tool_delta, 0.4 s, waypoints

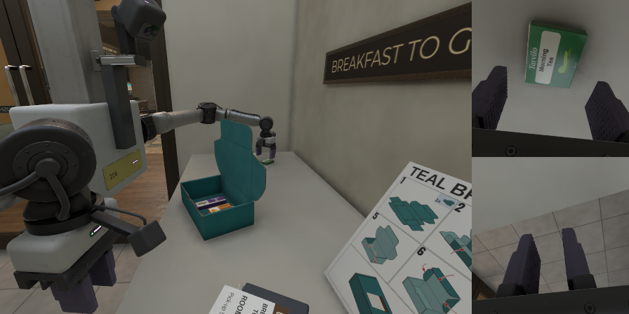R -187 236 208, 0 100 0, -8 0 -100, 26. L 160 355 1154, -1 100 -1, 72 0 -69, 81. Base. Camera 408, 0 30 95, 100 2 0

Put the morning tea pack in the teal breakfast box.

R500501500 L514500533500501500500
